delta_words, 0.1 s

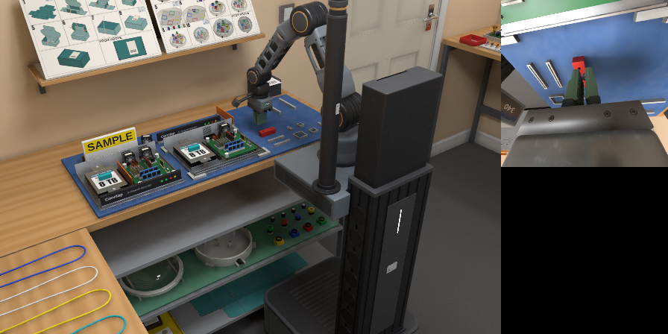R 16 872 1778, 0 100 0, -57 0 82, 7. Base. Camera 1810, -1 52 85, 100 2 0

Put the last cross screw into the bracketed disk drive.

R left 48 up 6 near 16 ccw 19 close 7 B500500500
